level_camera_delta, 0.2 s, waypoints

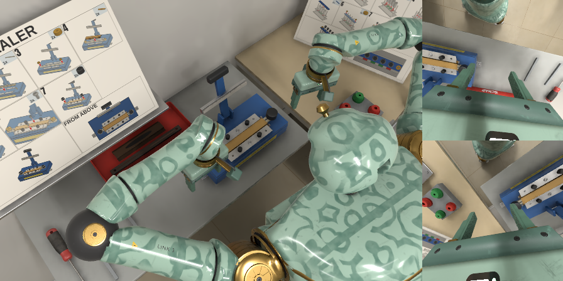R 282 915 647, 0 100 0, -94 0 -34, 75. L -11 913 404, -1 100 0, -77 0 -64, 75. Base. Camera 1096, 1 87 49, 100 -1 0

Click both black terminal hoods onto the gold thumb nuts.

done
